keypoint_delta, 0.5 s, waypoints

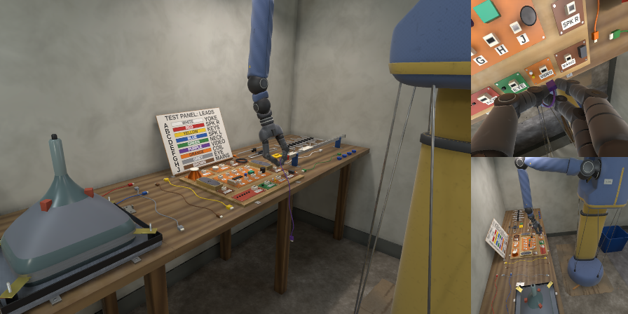R 200 409 1273, 31 93 -17, 91 -24 35, 0, tips 0 -10 175, 15 18 179, -15 -1 174. Base. Camera 1232, 0 29 96, 100 0 0

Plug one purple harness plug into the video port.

R500500500t500524487i500475489m500490495 B500500501
